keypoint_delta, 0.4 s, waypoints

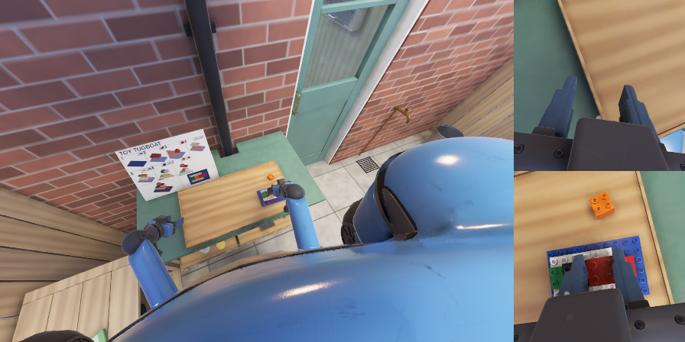R 103 784 413, -19 81 56, 95 0 31, 31. L -371 773 234, 9 82 57, 99 0 -15, 50. Base. Camera 897, 0 84 54, 100 0 0

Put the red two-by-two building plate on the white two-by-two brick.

R500499500490501497511501503 L500500500 B500500500
